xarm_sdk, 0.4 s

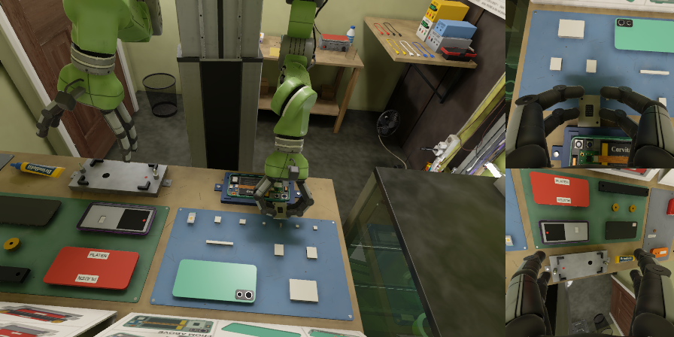R 355 -276 202, 6 -33 -94, -19 -93 31, 126, tips 18 -74 147, 18 74 147, -18 74 147, -18 -74 147. L 458 101 45, 49 -9 -87, -17 -99 1, 19, tips 18 20 129, 18 -15 128, -18 -22 131, -18 21 131. Base. Camera 797 -47 550, -69 15 -71, 14 99 7
right.set_servo_cartesian([354.7, -275.9, 201.9, 161.5, -6.5, -9.2])
right.set_gripper_position(850)
right.move_thumb(18.4, -73.9, 146.6)
right.move_index(18.4, 73.8, 146.7)
right.move_middle(-18.4, 73.8, 146.7)
right.move_ring(-18.4, -73.8, 146.7)
left.set_servo_cartesian([457.8, 101.2, 45.0, 179.5, -29.8, -9.3])
left.set_gripper_position(130)
left.move_thumb(18.4, 20.5, 128.9)
left.move_index(18.4, -14.8, 128.1)
left.move_middle(-18.4, -21.8, 130.8)
left.move_ring(-18.4, 21.5, 131.1)
base.move(0.0, 0.0, 0.0)

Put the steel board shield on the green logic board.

right.set_servo_cartesian([355.1, -275.9, 201.9, 161.5, -6.6, -9.1])
right.move_thumb(18.4, -73.8, 146.7)
right.move_index(18.4, 73.6, 146.7)
right.move_middle(-18.4, 73.6, 146.7)
right.move_ring(-18.4, -73.6, 146.7)
left.set_servo_cartesian([383.5, 112.8, 39.1, 179.2, -29.0, -10.9])
left.set_gripper_position(129)
left.move_index(18.4, -15.1, 128.0)
left.move_middle(-18.4, -16.3, 128.2)
left.move_ring(-18.4, 15.2, 127.9)
base.move(0.1, -0.1, 0.0)
